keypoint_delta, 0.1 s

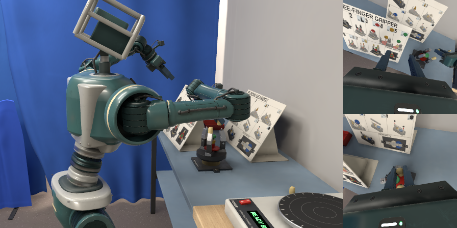R 216 372 1458, 55 71 44, 63 -1 -78, 19. L -4 214 1652, 67 70 24, 35 -1 -94, 50. Base. Camera 580, 1 23 97, 100 -3 0

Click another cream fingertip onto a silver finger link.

R497507502510500486487500515 L500499499
